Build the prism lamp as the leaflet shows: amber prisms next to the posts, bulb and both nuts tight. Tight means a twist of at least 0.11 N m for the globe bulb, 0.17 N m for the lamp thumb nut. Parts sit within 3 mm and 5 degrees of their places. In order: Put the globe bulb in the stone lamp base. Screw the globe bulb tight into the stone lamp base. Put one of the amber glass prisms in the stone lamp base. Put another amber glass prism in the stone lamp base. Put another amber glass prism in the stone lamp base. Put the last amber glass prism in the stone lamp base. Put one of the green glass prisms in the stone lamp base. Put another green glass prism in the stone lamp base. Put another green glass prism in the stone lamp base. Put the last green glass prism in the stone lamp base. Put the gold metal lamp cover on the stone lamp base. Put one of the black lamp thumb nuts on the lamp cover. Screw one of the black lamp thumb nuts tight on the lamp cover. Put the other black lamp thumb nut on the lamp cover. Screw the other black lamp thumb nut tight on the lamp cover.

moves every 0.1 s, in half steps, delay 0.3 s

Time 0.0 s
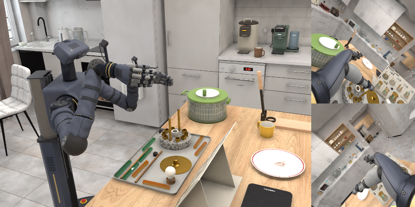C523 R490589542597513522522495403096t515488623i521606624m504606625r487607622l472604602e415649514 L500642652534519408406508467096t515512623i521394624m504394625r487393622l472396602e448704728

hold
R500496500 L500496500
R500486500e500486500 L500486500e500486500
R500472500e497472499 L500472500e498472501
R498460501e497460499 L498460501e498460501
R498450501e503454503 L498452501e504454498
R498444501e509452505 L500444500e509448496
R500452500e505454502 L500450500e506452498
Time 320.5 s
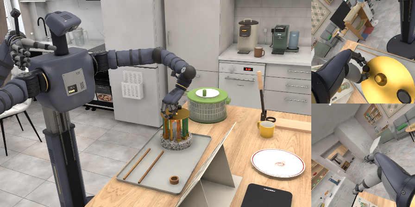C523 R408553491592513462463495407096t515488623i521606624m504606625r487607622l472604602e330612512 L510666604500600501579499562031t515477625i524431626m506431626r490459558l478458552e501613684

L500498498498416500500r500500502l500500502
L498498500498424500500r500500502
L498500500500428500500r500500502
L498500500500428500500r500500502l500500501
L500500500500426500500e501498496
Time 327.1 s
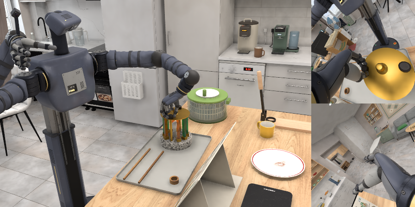C523 R408553492592513462463495407096t515488623i521606624m504606625r487607622l472604602e329612512 L510668604500600500600500501018t515470625i524437625m506437626r490458556l478459551e500613669

hold
L499496502500498498500t499494499i499503499m500503499
L499496502500492498500t500498500i500501500m500501500
L499494502500476500500t500501500i500499500m500499500
L499490502500456500500t500502500i500498500m500498500e503492543
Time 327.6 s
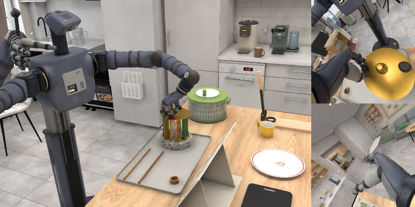C523 R408553492592513462463495407096t515488623i521606624m504606625r487607622l472604602e329612512 L510668604500600500600500501018t515470624i524437625m506437626r490457558l479459553e500613669

L499490502500432500500t500503500i500496500m500497500e501490570
L499492502500412500500t500504500i500495500m500496500e499494587
L499498502498404500500t500505499i500494500m500494499r500502503l500501502e496494590
L500498500498404500500r500502504l501502503
L500500500498404500500r500501503l500501505
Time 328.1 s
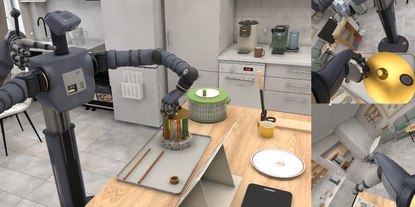C523 R408553491592513462463495407096t515488623i521606624m504606625r487607622l472604602e329612512 L510666604501600500595499532023t514473625i524435625m506434626r490457558l479459553e501612678

L498500499498404500500i499499500r500500502l500501504e484480568
L498500499498412500500r500500502l500500503
L498500499498422499500e485464539
L498504500500430500500r500500502l500500502
L500506498500438500500t501500501m500501500r500500502
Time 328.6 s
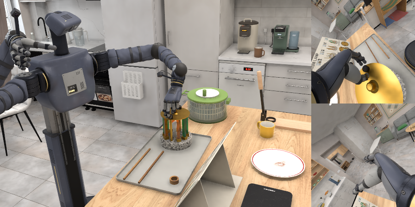C523 R408553492592513462463495407096t515488623i521606624m504606625r487607622l472604602e330612512 L510666604500600501535499594033t514478624i524429625m506429625r490459562l479461557e498609700

L501508498500454500500r500500502
L500506500500476500500
hold
hold
hold
